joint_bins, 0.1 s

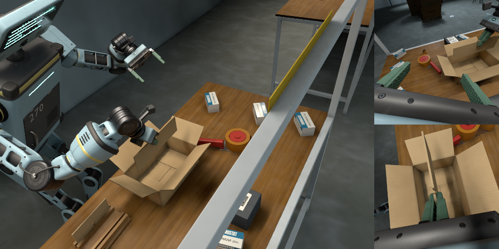R joints 89 22 -46 77 -107 90 -28, 626 -100 210, 17 47 -86, 94 -34 0, 3. L joints 61 43 -17 129 -128 73 -4, 542 207 322, 78 -46 -42, -61 -71 -35, 110. Torso joints 441. Base. Camera 1000 -842 967, -23 73 -65, 97 22 -10

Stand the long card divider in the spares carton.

125 127 130 128 125 127 127 0 128 128 129 128 129 128 128 255 128 128 128 128
